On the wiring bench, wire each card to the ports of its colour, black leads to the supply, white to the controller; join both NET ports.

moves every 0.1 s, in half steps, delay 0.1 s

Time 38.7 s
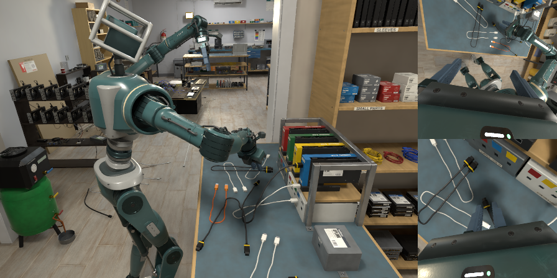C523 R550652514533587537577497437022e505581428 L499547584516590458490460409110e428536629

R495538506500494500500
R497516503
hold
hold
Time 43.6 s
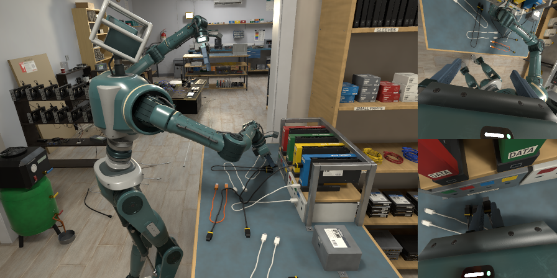C523 R572659535550587503501503400017e518598463 L499547584516590458490460409110e428536629

R506518500
R501506498500500500500
hold
hold
R500500500
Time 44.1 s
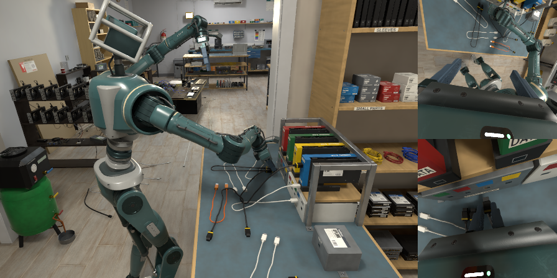C523 R573662535550586503499504400017e517601465 L499547584516590458490459409110e428536629

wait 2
R503500500
R504498498
R507498495
R508498494
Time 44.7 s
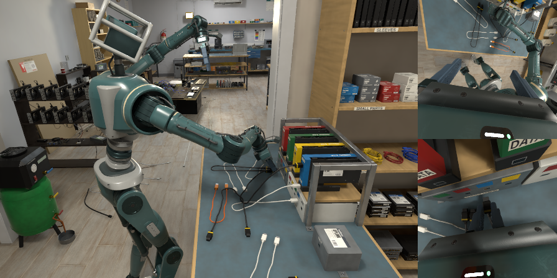C523 R574662534550586503500504400017e517601465 L499547584516589458490459409110e428536629

R508498496497502500500
R508496496
R507498495
R507498495499500502500
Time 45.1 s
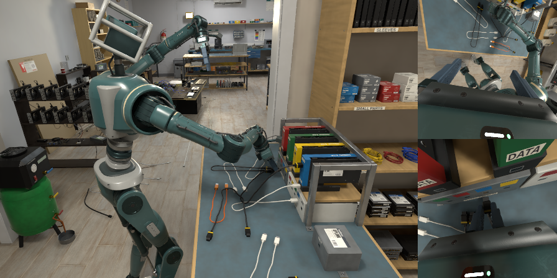C523 R576662533550586502499503400017e518600465 L499547584516589458490459409110e428536629

R508498496
R510498498
R511500499
R512500502
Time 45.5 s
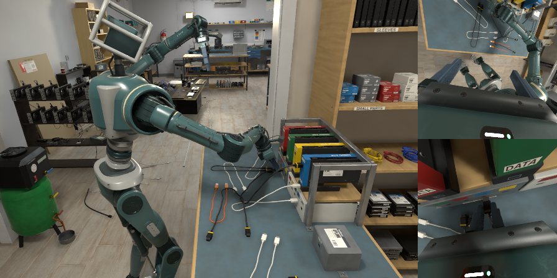C523 R578661532550587501499502400017e518600465 L499547584516589458490459409110e428536629

R510500501
R513500500
R514500499
R517500499
